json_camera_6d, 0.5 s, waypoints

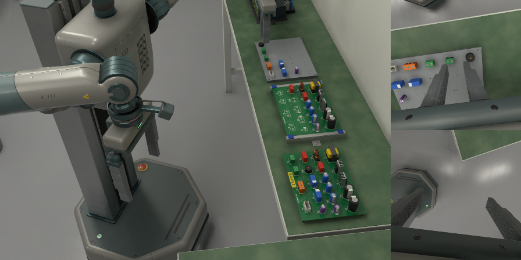R -121 94 1036, 7 72 69, -37 66 -65, 128. L 259 -348 1741, 8 73 68, -8 -68 73, 31. Base. Camera 1039, -7 -72 -69
{"right": {"position": [-0.121, 0.094, 1.036], "rotation": [0.926, 0.210, -0.313, -0.370, 0.662, -0.652], "gripper": 0.128}, "left": {"position": [0.259, -0.348, 1.741], "rotation": [-0.994, 0.112, -0.008, -0.082, -0.679, 0.730], "gripper": 0.031}, "base": [0.000, 0.000, 0.000]}

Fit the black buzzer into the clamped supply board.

{"right": {"position": [-0.121, 0.095, 1.035], "rotation": [0.926, 0.209, -0.314, -0.370, 0.661, -0.653], "gripper": 0.128}, "left": {"position": [0.253, -0.353, 1.786], "rotation": [-0.994, 0.111, -0.009, -0.083, -0.683, 0.726], "gripper": 0.031}, "base": [-0.001, 0.000, 0.000]}
